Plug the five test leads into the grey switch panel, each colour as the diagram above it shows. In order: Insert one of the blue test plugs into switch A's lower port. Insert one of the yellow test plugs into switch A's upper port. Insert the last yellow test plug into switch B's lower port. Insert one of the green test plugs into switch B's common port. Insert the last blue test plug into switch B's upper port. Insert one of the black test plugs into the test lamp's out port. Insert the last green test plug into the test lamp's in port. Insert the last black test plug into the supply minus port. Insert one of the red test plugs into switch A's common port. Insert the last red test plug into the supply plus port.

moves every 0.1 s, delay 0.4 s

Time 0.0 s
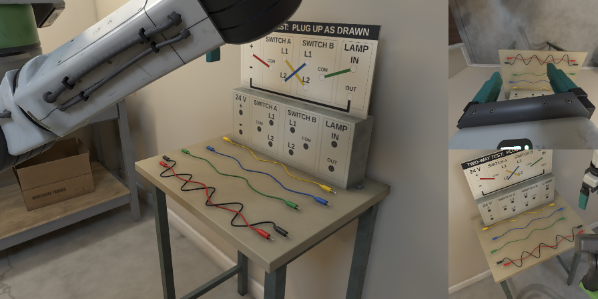C523 R484524416500600500422500563094e504494341

hold
B501504498
B503513494
B506525488
B509537482
B512546477
B514553474
B515557472
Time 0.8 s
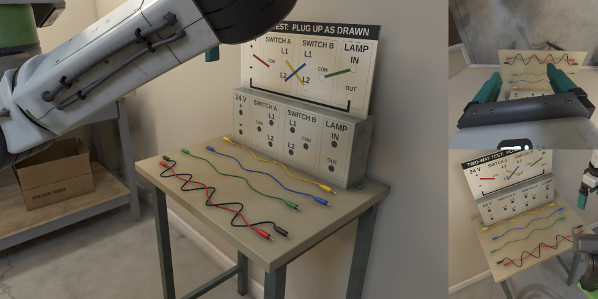C523 R484524417500600500423500563094e503494342

B515558471
B514557472
B513553474
B512546478
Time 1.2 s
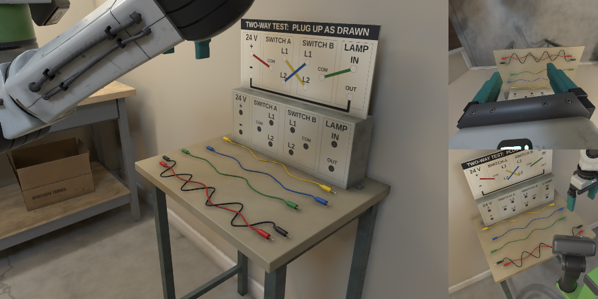C523 R479524427500600500428500569094e493494350

B509536482
B506525488
B503513494
hold
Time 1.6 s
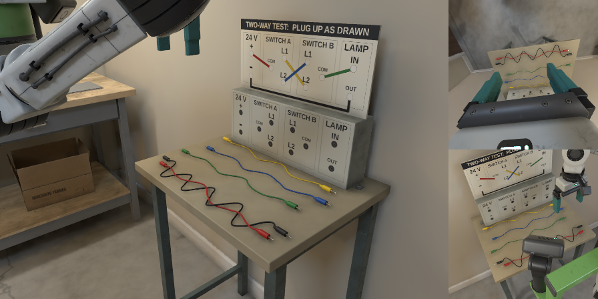C523 R474524439500600500434500575094e482494360

hold
hold
hold
hold
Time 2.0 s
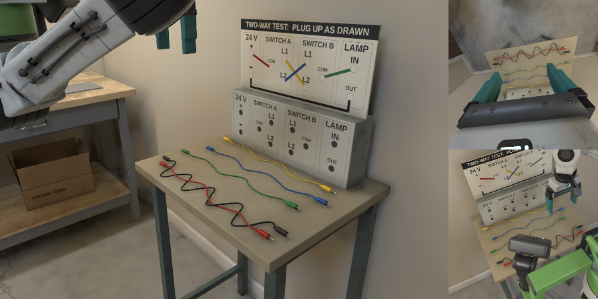C523 R473524443500600500436500577094e477494365

R499501501501501501500
R497504504502502503500
R496506506503502504500
R494508508504503506500e503507499
R491510510505505508500e504509498
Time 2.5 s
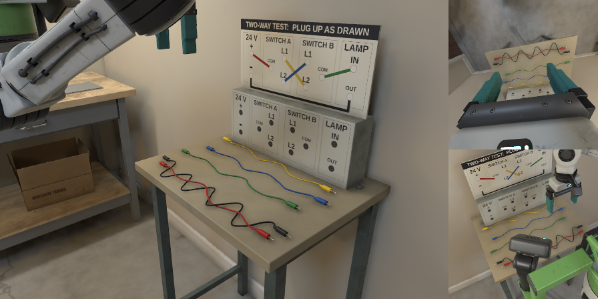C523 R473524443500600500436500577094e477494365

R489511513506506510500e505512498
R487512516507507512500e506514499
R485513518507509515500e507518498
R483513520507511517500e508521498
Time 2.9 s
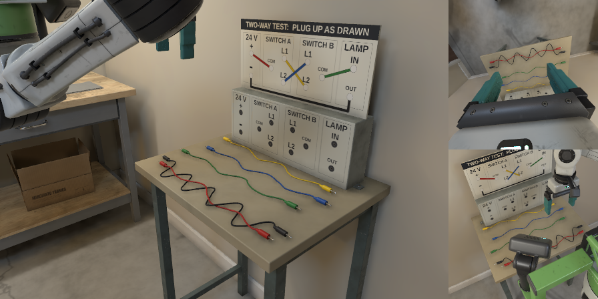C523 R471527445494600504439493579094e479497365

R481511521508512519500e508524498
R478509523508513522500e508526498
R478507525506515525500e509528500
R478504527505517528500e508529500
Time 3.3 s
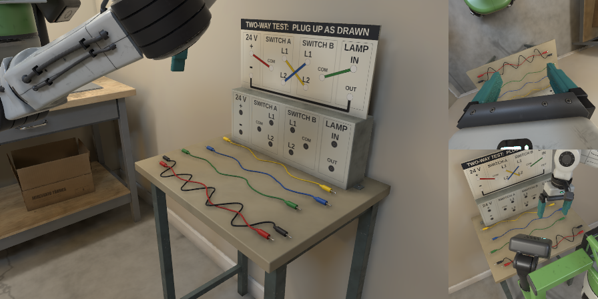C523 R466532452477596515451475584094e481502365

R479500528504519530500e507532500
R481497529502520533500e506534500
R484494531500520535500e506535501
R489490531498521537500e504534501
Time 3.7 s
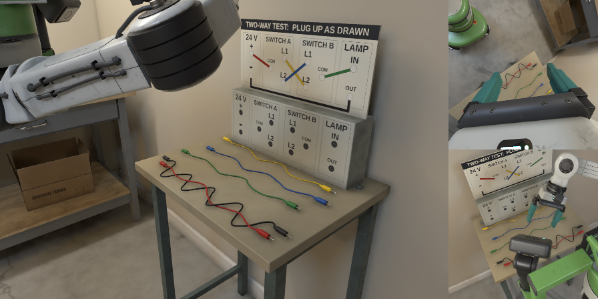C523 R457536462452582531480456587094e485513364

R495487532496522539500e502532501
R501485533494522540500e503529503
R508484534492521540500
R515484533491521540500
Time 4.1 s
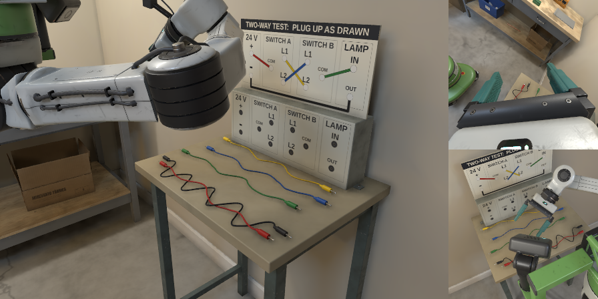C523 R448535475431553550528456585094e488527365

R522484532490522539500
R528483531489522538500
R533483529489521536500
R537484526490522535500
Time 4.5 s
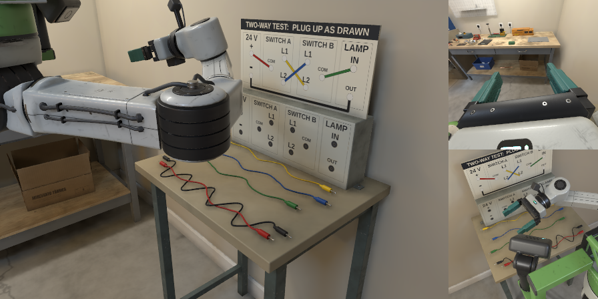C523 R448529489430517569570495572094e489539367

R541484523490522535500
R542486519491522534500
R542488515492522533500
R542492511493523532500
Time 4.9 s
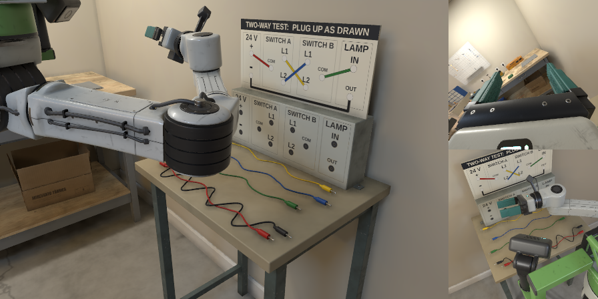C523 R460523503452496588576548544094e490545369

R542496507493523532500
R539500503494523532500
R537505499495523532500
R534511495495523533500
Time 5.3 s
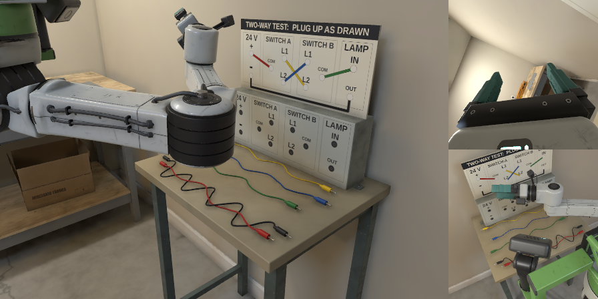C523 R477517512485494599549586513094e491542372

R530517492495524534500
R525523491496524535500e504492510
R520530490497525535500e504492511
R515534489498524535500e503494513
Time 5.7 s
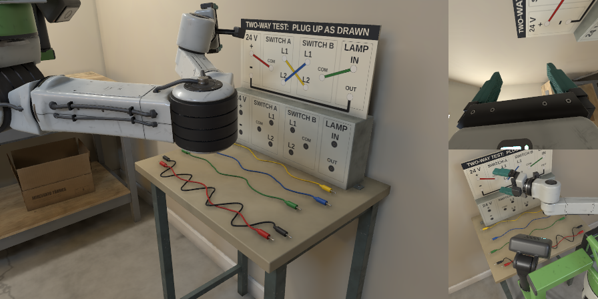C523 R494518514519505598504600494094e492538375

R509537490498523534500e504498513
R504538491499522531500e503500513
R500539493499521529500e503500513
R498535493499521527500e503500514
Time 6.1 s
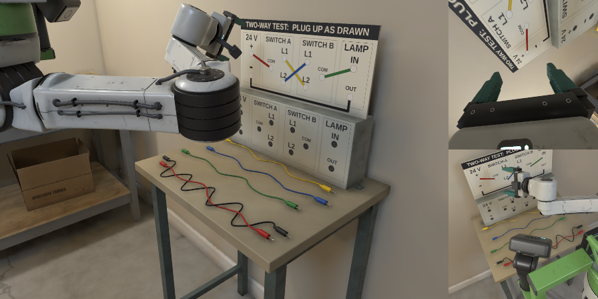C523 R505527511541526588457590494094e493535379

R495535493499520524500e503503513
R493535493499519522500e503503511
R491532493499519520500e502503512
R491529494498518518500e501502511
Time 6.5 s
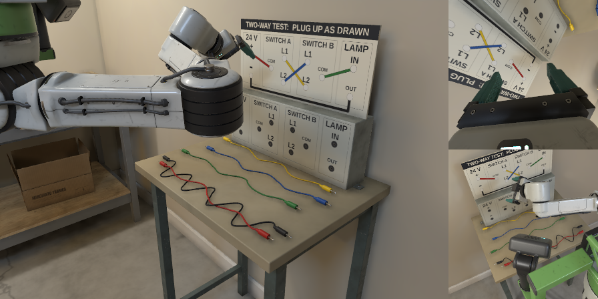C523 R508545507549553569418554517094e494535384

R491527494498516516500e502503512
R491524493498515514500e501504509
R491522493498515512500e501502509
R491519494497514511500e501501510
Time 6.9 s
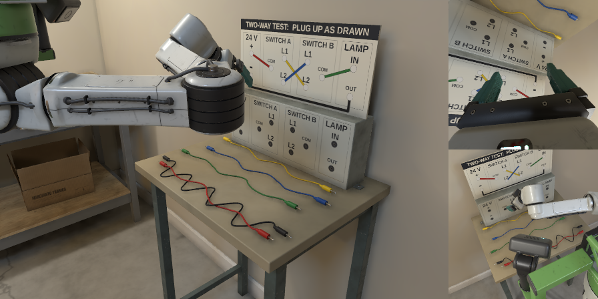C523 R505560504546571554412525541094e495537390

R491517494497512509500e501502509
R492514495498510508500e500503506
R494511495498509506500e500504504
R495509496498507505500e500503504
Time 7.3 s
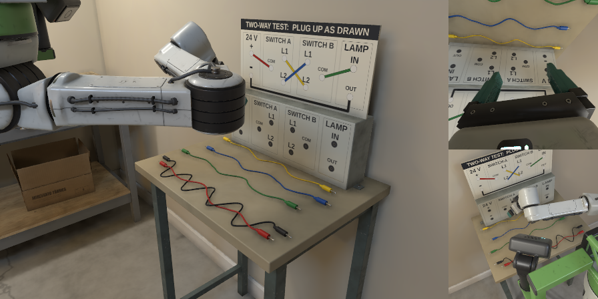C523 R502571501540582541421508561094e495538394

R495509496498506504500e500503504
R497504498499504502500e501499502
R498503498500502501500
R499500499500501501500
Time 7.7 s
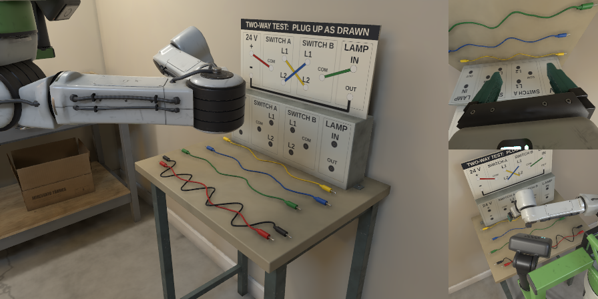C523 R498577499536588532432502573094e495539397

hold
R500501500
hold
R500500500500500500460
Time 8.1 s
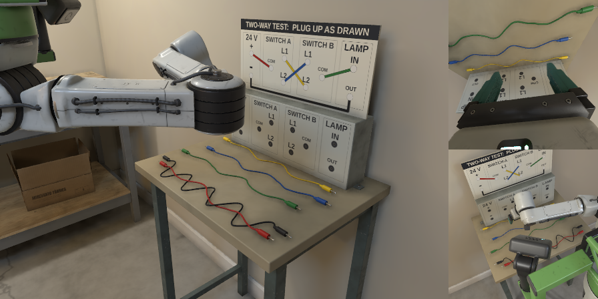C523 R497581498534590528436500577094e496540398

R499501502500498500460
R498503505500495500460
R497507511499488501500
R495512518499481501460
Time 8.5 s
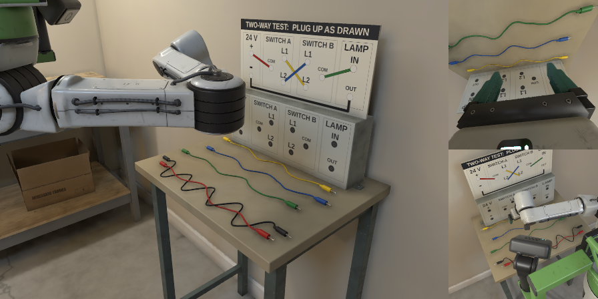C523 R497581497534590528437500577094e496540398

R493516523499475501460
R493517525498472501460e500505511
R493518526498470501468e500503512
R492518526498469501500
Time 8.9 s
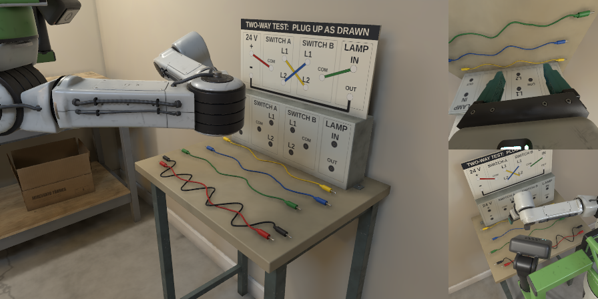C523 R496582500531590530430500571076e496541398

R491519526498469501500
R491518526499470501500
R492518525499470500500
R492518524498469500500e496503528
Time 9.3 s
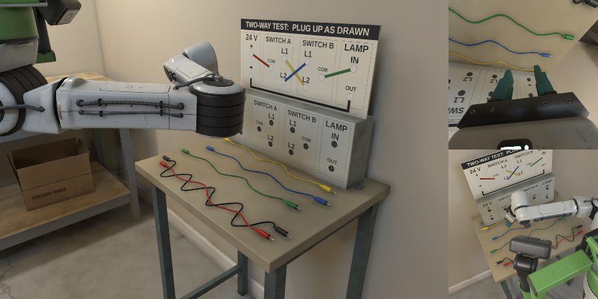C523 R493590511516591537407500538040e495544403

R492519523498470499500e495500531
R493519523498471499500
R494519520499474499500
R495518518499477499500
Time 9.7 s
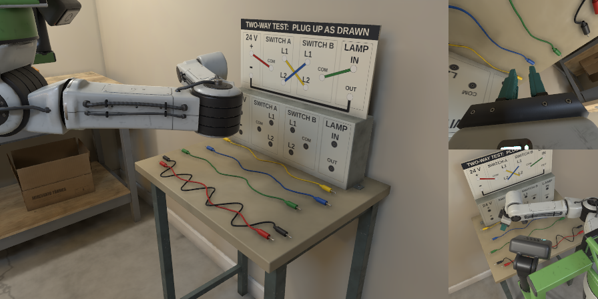C523 R489598522497592538400500493026e494548413

R497515513499482499500
R498511509499488500500
R499506505500493500500
hold
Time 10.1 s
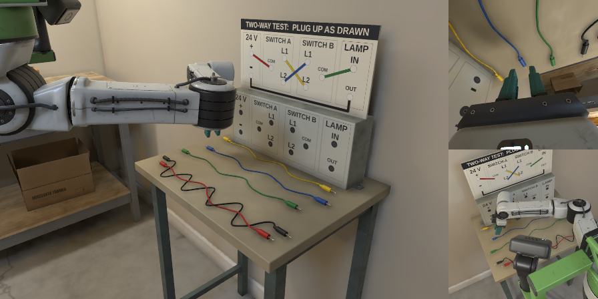C523 R486607532483594531412500452026e491549427

R500500500
hold
hold
hold
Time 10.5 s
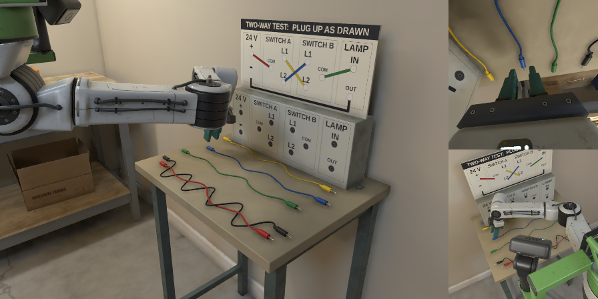C523 R485612536478594526424500435026e488552435

hold
R499510500
R498520501500499500500
R498523502e497508503
R498518502e497507503
R499511501e498506501
R499505500
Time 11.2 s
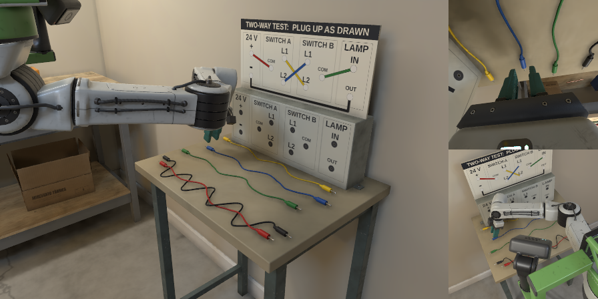C523 R485614536478594526424500435026e488553435

hold
hold
R500500500
hold
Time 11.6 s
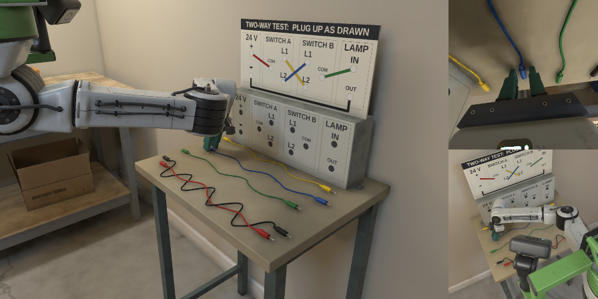C523 R484622537477594526425500434026e487557436

R500500500500499500474
hold
hold
hold
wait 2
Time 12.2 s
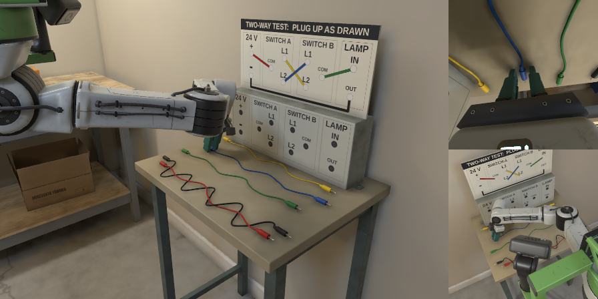C523 R484622537477594526425500434026e487557436

hold
hold
R501495499500502500500
R503486497500506500500
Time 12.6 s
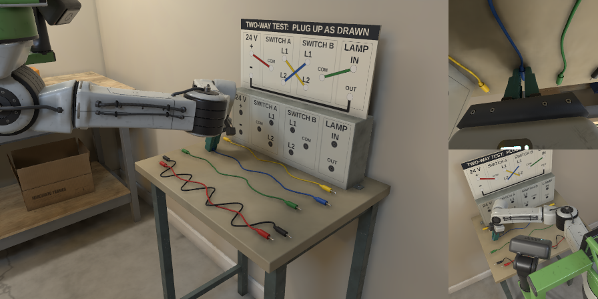C523 R484622537477594526425500434012e487557436

R508479495500511500500
R514478493500516500500
R519481490500522500500e508489481
R523485488500527500500e508490480
R526490485500529500500
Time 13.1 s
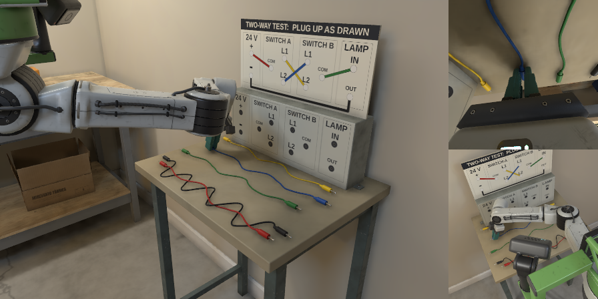C523 R485620536478594526422500437011e488556435

R526494483500530499500
R525494481500531499500
R524495480500531500500e504498480
R525496479500530500500e503499481
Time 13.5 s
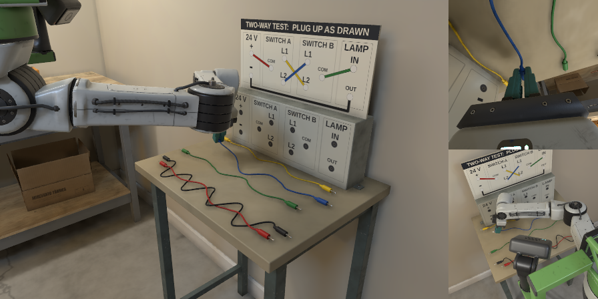C523 R491612533486594531409500459011e491551428

R524495478500530500500e503498485
R524496479500530500500e502499487
R524497481500529499500e501500490
R524501483500527500500e500504495
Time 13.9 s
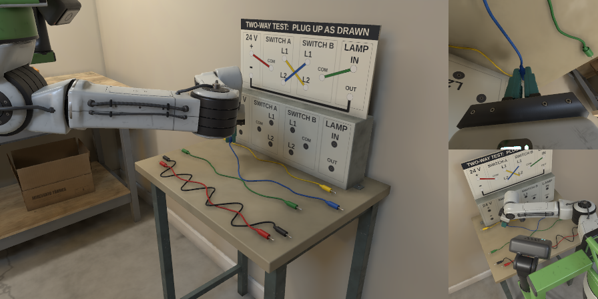C523 R503609526501594534400500504011e493551418

R523504488500524500500e499505499
R523506494500520500500e499502506
R520507499500515499500e498504509
R516506502500509499500e498504509
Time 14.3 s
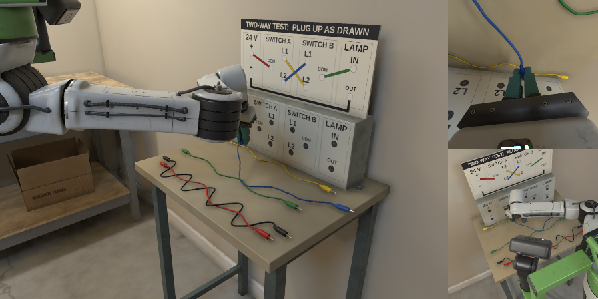C523 R515607516518594529414500551011e494551413

R511504504500504500500e498503508
R506502503e499501505
R502500502e500499503
hold
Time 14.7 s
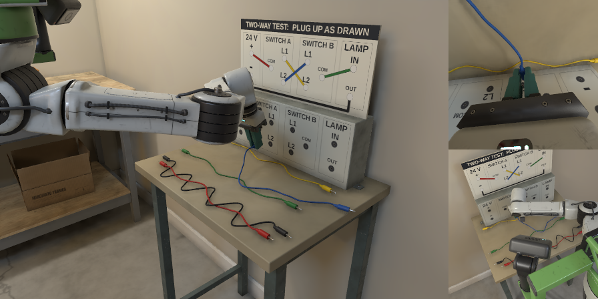C523 R525610512526594523433500575011e494552414

R500499500500501500500
hold
hold
hold
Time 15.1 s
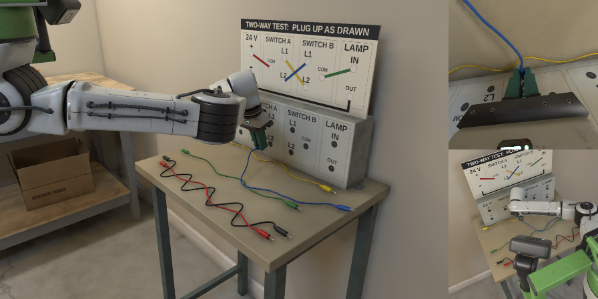C523 R528611514526594522436500577011e493553417

R503499501
R505499503
R507499505
R509499507501500499500
R509499508
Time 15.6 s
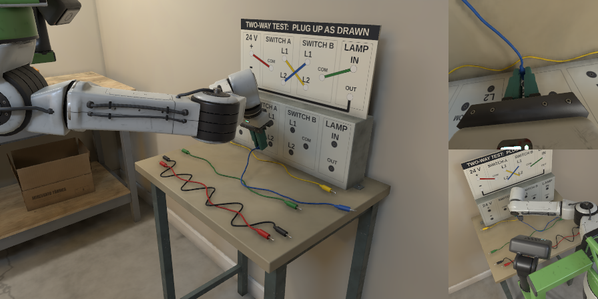C523 R528611514527594521437500578011e493553417

R510498508501500499500
R509497508501500498500
R510497508
hold
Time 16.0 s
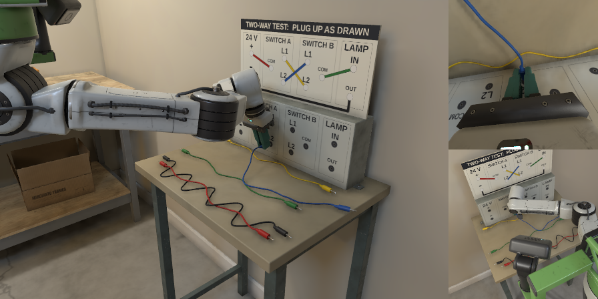C523 R531611516527594522437500578011e493553420

hold
R503497502502499498500
R500498500502499499500
R499498499
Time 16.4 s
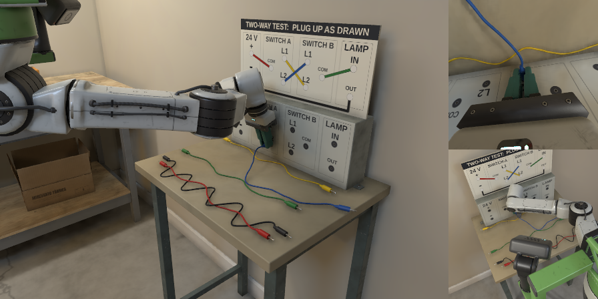C523 R533611517527594521437501578011e492552423

R499498500501500500500
hold
hold
R499498500500500500510
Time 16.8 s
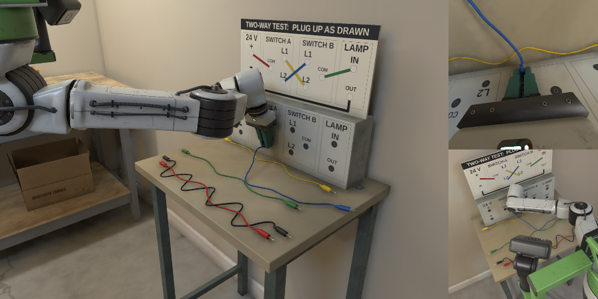C523 R533611517526594521437500577011e492553423

R499498500500500500508
hold
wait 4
R500500499
R499499498
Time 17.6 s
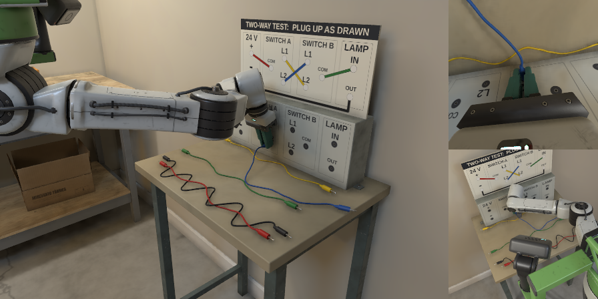C523 R533611517526594522437500577011e492553422

R496495496499499500500e502493496
R491490495499496500500
R484486495498493500500
R476485497496487499500
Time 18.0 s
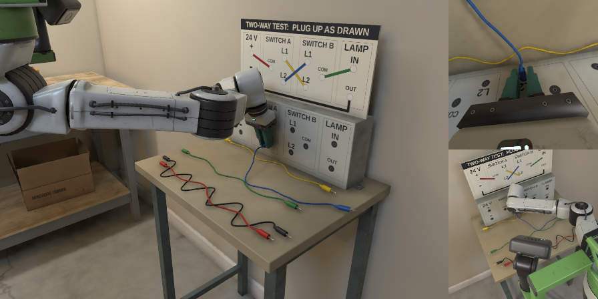C523 R533611517526594522437500577019e492553422

R468487502493480499500
R465491509492476499500
R466495516491473498500e498485518
R468499522491472496500
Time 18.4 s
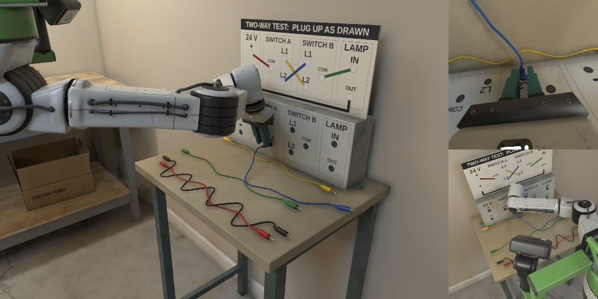C523 R529607516525594522432501574019e493550419

R471501527492472495500
R473503529492472495500
R474503530493472494500
R474503531494472493500e488493531
